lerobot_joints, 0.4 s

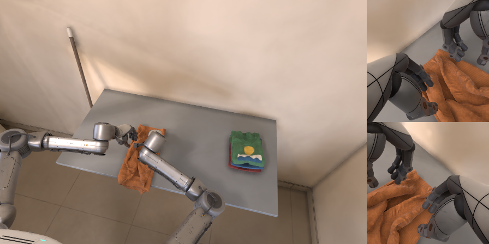R joints 57 38 -51 108 44 -80 58, 686 -66 91, -4 10 -99, 97 26 -1, 32, tips 15 27 134, 25 74 136, 6 75 135, -11 76 131. L joints 77 48 -80 110 51 -62 77, 684 52 90, -4 -10 -99, -97 23 2, 32, tips 15 -27 134, 25 -75 136, 7 -75 136, -11 -75 131. Torso joints 692. Base. Camera 104 -354 1104, 60 13 -79, 22 -97 1
{"right_j1.pos": 57.2, "right_j2.pos": 38.3, "right_j3.pos": -50.7, "right_j4.pos": 108.4, "right_j5.pos": 43.8, "right_j6.pos": -80.1, "right_j7.pos": 57.7, "right_grip.pos": 30, "right_thumb_x.pos": 14.6, "right_thumb_y.pos": 26.7, "right_thumb_z.pos": 134.5, "right_index_x.pos": 24.8, "right_index_y.pos": 74.1, "right_index_z.pos": 135.5, "right_middle_x.pos": 6.5, "right_middle_y.pos": 74.7, "right_middle_z.pos": 135.4, "right_ring_x.pos": -11.5, "right_ring_y.pos": 75.6, "right_ring_z.pos": 131.3, "left_j1.pos": 77.0, "left_j2.pos": 48.0, "left_j3.pos": -79.5, "left_j4.pos": 109.6, "left_j5.pos": 50.6, "left_j6.pos": -61.9, "left_j7.pos": 77.1, "left_grip.pos": 31, "left_thumb_x.pos": 14.6, "left_thumb_y.pos": -26.6, "left_thumb_z.pos": 134.3, "left_index_x.pos": 24.9, "left_index_y.pos": -74.8, "left_index_z.pos": 135.9, "left_middle_x.pos": 6.6, "left_middle_y.pos": -74.7, "left_middle_z.pos": 135.7, "left_ring_x.pos": -11.5, "left_ring_y.pos": -75.3, "left_ring_z.pos": 131.3, "t1.pos": 692.2, "forward.pos": 0.0, "left.pos": 0.0, "turn_left.pos": 0.0}

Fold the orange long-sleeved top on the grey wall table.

{"right_j1.pos": 61.6, "right_j2.pos": 35.4, "right_j3.pos": -51.7, "right_j4.pos": 95.4, "right_j5.pos": 46.0, "right_j6.pos": -74.5, "right_j7.pos": 52.1, "right_grip.pos": 30, "right_thumb_x.pos": 14.9, "right_thumb_y.pos": 26.1, "right_thumb_z.pos": 133.8, "right_index_x.pos": 24.8, "right_index_y.pos": 73.9, "right_index_z.pos": 135.5, "right_middle_x.pos": 6.5, "right_middle_y.pos": 74.2, "right_middle_z.pos": 135.7, "right_ring_x.pos": -11.5, "right_ring_y.pos": 74.6, "right_ring_z.pos": 131.3, "left_j1.pos": 79.6, "left_j2.pos": 44.1, "left_j3.pos": -80.6, "left_j4.pos": 96.6, "left_j5.pos": 55.8, "left_j6.pos": -56.5, "left_j7.pos": 69.0, "left_grip.pos": 29, "left_thumb_x.pos": 14.6, "left_thumb_y.pos": -27.7, "left_thumb_z.pos": 134.3, "left_index_x.pos": 24.8, "left_index_y.pos": -73.8, "left_index_z.pos": 135.8, "left_middle_x.pos": 6.5, "left_middle_y.pos": -74.2, "left_middle_z.pos": 136.2, "left_ring_x.pos": -11.5, "left_ring_y.pos": -74.3, "left_ring_z.pos": 131.3, "t1.pos": 690.6, "forward.pos": -0.1, "left.pos": 0.0, "turn_left.pos": 0.0}
